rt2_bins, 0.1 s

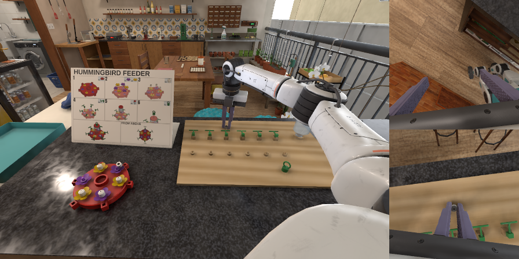R 531 -579 28, 6 -8 -100, -84 -54 0, 14. L 352 408 278, 0 0 -100, 0 -100 0, 128. Base. Head -40 34. Camera 138 -57 438, 63 -53 -56, -65 -76 0

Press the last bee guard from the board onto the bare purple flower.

0 128 128 130 128 128 128 255 128 128 128 128 128 128 0 128 128 128 128 128
